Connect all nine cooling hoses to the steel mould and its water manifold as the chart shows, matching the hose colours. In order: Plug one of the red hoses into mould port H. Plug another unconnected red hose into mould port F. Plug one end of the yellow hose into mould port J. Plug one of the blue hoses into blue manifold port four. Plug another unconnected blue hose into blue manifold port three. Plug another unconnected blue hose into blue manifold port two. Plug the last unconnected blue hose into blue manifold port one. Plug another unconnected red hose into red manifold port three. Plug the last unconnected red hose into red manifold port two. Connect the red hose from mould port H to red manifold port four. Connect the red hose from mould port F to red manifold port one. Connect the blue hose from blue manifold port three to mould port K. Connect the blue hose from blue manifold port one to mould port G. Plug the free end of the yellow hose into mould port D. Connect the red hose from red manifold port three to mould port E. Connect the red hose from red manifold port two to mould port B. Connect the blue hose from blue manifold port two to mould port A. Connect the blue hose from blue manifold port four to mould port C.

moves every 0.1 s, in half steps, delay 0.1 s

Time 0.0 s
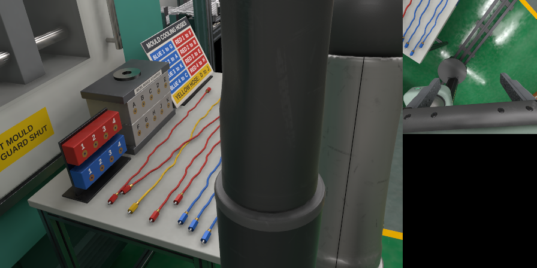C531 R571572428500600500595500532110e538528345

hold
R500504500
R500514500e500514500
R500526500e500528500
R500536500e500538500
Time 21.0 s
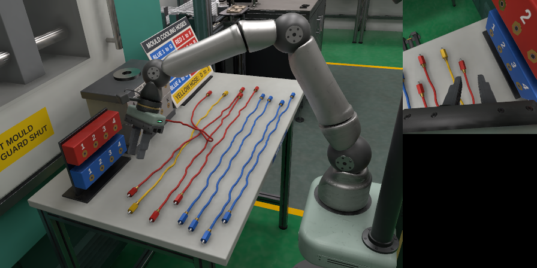C531 R442643461466587464427499568029e550573485

R494534463499476498500
R494522476500484500500
R498510488501492502500
hold
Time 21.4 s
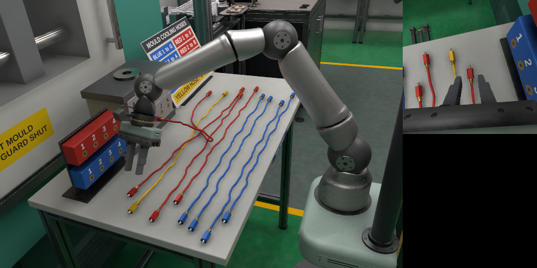C531 R440651452474587457415500553029e543578487

R500500500500500500500
hold
R499504498
R495518491
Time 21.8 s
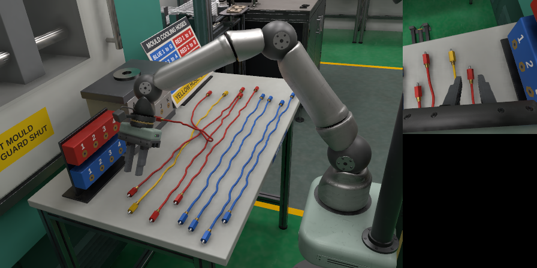C531 R440651452474587458415500552029e543578487

R491536487500498500500
R491546487
R495546491500498500500
R498540496
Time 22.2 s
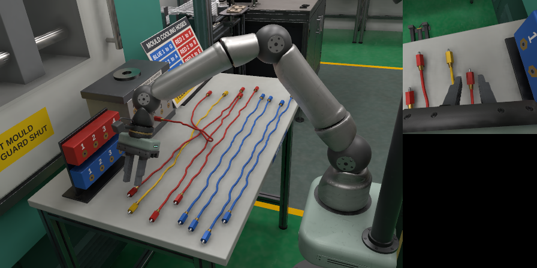C531 R438659449474587457414500551029e539580488

R499532498
R502518499
R500506500
hold
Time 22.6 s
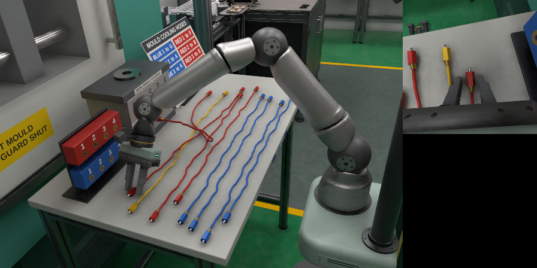C531 R438665449475587457414500551029e537582489

R500500500500500500471
hold
hold
hold
R500494500
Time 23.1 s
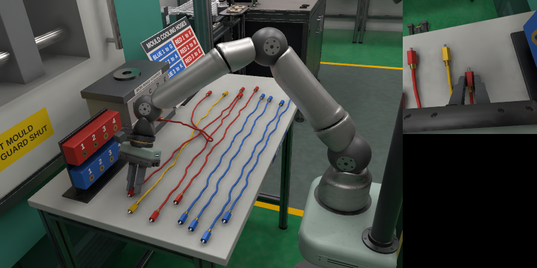C531 R438665449474587457414500551016e537582489

R500474500500504500500
R503448501500512500500
R511428499500524500500
R520418499500532500500
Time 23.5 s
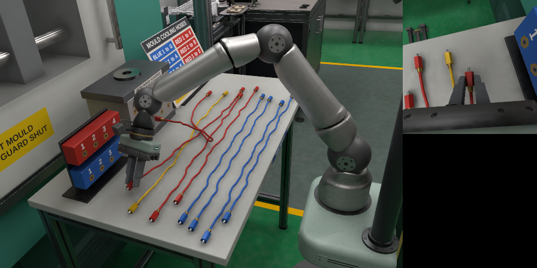C531 R439657449472587459418500557016e540580487

R528414501500536500500
R535416506500536500500
R546426518500536500500
R554438532500538500500
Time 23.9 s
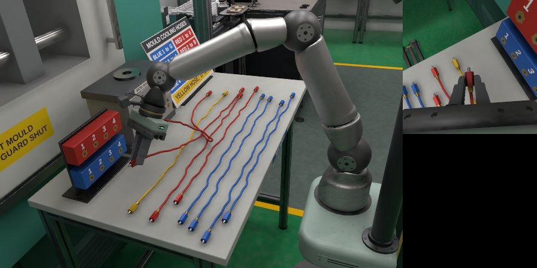C531 R446639450461586468436500577016e554570479

R558452548499538498500
R561466558501536497500
R561478567502536499500
R560486570500538500500
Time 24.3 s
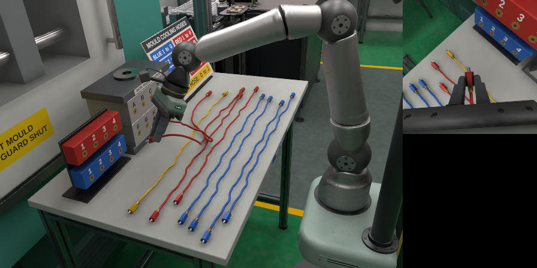C531 R459629461454587480461500592016e573564471

R554496575500538500500
R546508577502536499500
R530528577501538497500
R510546574499538498500
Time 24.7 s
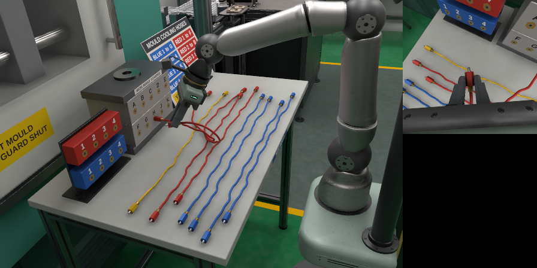C531 R470629478450586494489500599016e586562465

R486560567500536500500
R467562556502536499500
R450558550502538499500
R438548545501538502500
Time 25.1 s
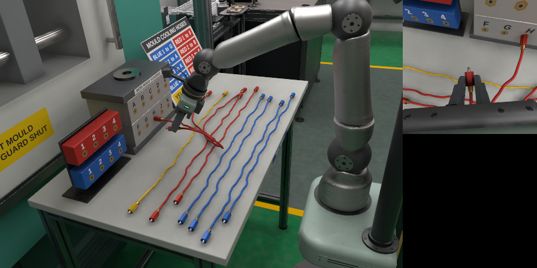C531 R466642492451587509517500598016e581562469

R432540539501534502500
R433532531501530502500
R443522524
R458516518500504500500
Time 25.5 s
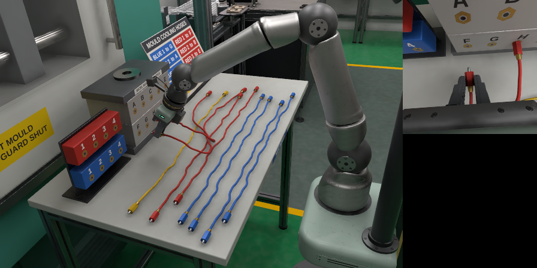C531 R453650499454587519539500592016e564566477

R479508511
hold
hold
hold
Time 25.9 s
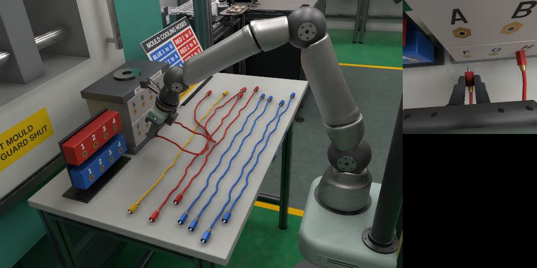C531 R448652502454587520541500591016e558569479

hold
hold
R490498503
R480498509
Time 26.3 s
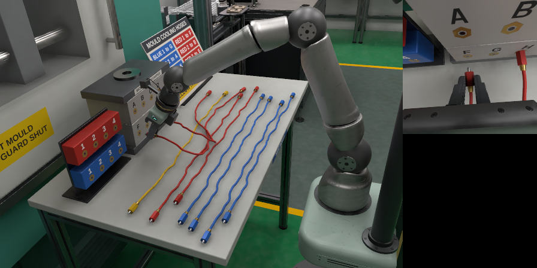C531 R447652502454587520541500591016e558569479

R478500510
R483500507
R485500506
R486500508
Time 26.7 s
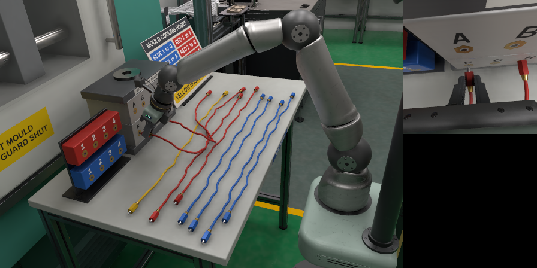C531 R443652504455587520541500591016e555570481

R486498508
R483498507
R481498508
R480500509
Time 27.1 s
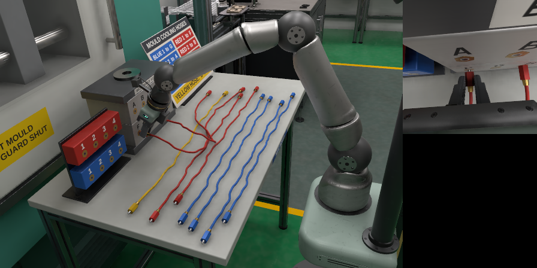C531 R441652505456588520541500591016e552572482

R481500508
R483500507
R485500506
R491500505
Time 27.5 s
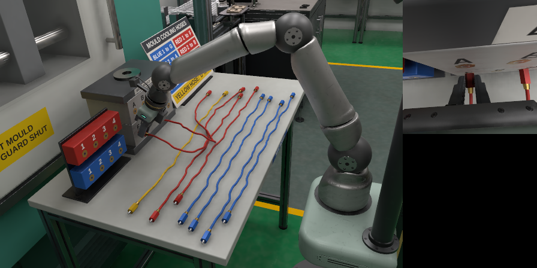C531 R440652505456588520541500591016e551573483

R496500502
R500500500
R502498499
R504498498
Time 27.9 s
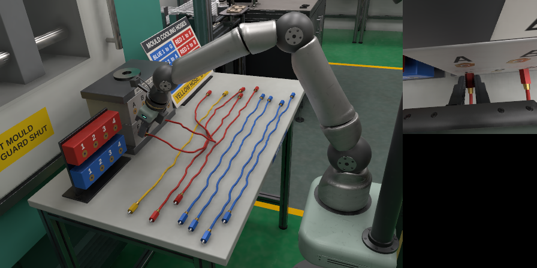C531 R440652505455587520541500591016e551572482

hold
hold
R500500500
hold
hold
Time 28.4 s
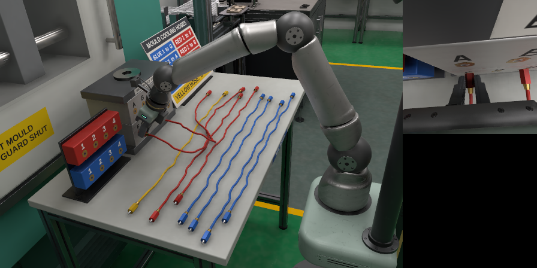C531 R440652505455587520541500591016e551572482

hold
R500500500500500500515
R500500500500500500513
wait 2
R505492497
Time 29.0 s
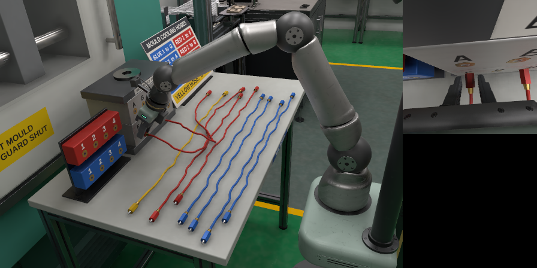C531 R440652505455587520541500591029e551572482

R516472491500496500500
R525456484500488500500
R523450474500476500500
R515452465500466500500
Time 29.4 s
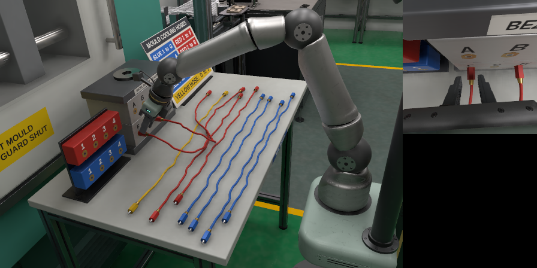C531 R443647503454587518537500593029e556570481

R507460453500462500500
R499468444500462500500
R496480438500462500500
R497488436500462500500
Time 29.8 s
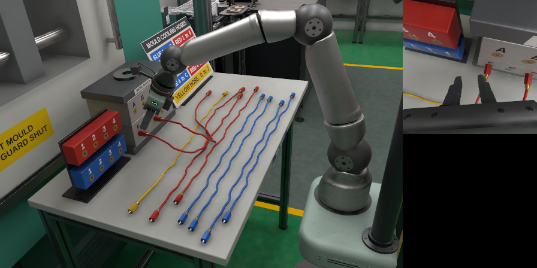C531 R445637491450587504507500600029e562568481

R496492434500464500500
R497496431500464500500
R498500433499462498500
R496502434497462499500
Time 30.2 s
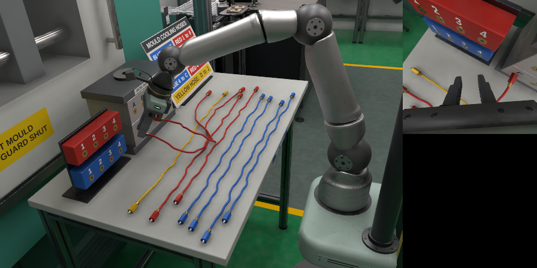C531 R444636479451587492482499598029e562568481

R496504434498462501500
R498504433500462500500
R498508433500462500500
R496514434500462500500
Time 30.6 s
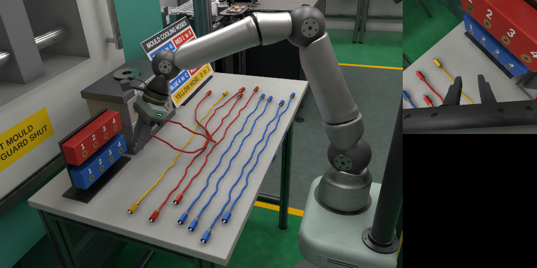C531 R444636462457587476451500587029e558569483

R497520436500462500500
R499526439500464500500
R499532444498464501500
R498536446498462501500
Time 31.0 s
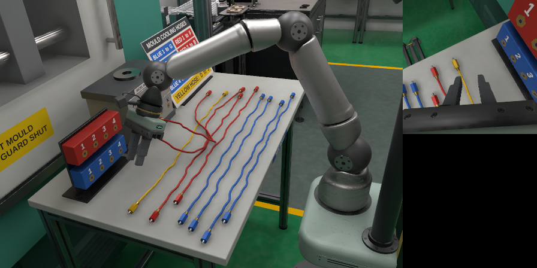C531 R443640450464587466431500572029e552573486

R499540451500464500500
R499538455500468500500
R500530466500476500500
R500518479500484500500
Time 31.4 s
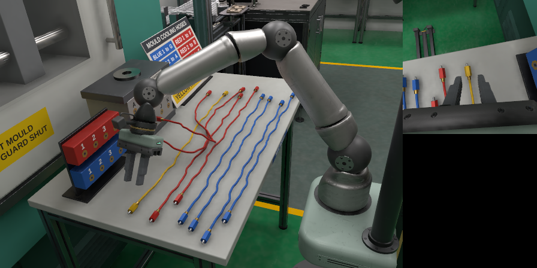C531 R443650438475587456413500549029e543579489

R500508491500492500500
hold
hold
R498516492
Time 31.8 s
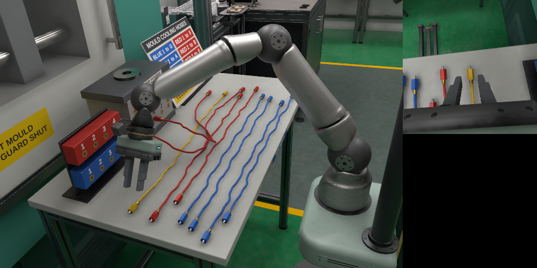C531 R443651436478587455410500544029e540581490

R492536486500498500500
R491546484
R494546489
R497540495
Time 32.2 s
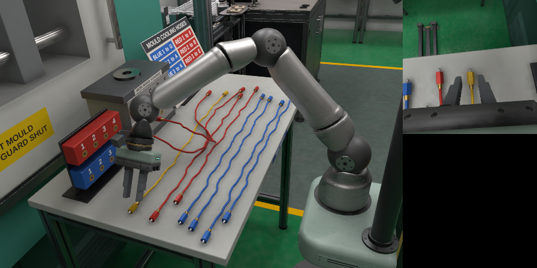C531 R442658433478587455410500543029e536583489

R499534498
R500518500
R500508500
hold
